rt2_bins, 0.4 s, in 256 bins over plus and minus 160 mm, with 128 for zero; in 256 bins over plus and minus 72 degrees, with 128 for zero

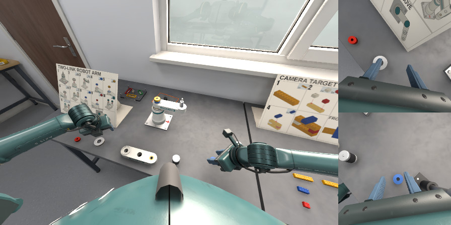R 340 -199 47, 39 28 -88, 61 -79 1, 51. L 462 326 68, 36 15 -92, 40 -92 1, 68. Base. Head 0 45. Camera 111 0 553, 71 0 -71, 0 -100 0

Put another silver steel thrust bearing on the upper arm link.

0 128 128 128 128 128 128 138 114 157 113 132 118 142 98 128 128 128 128 128
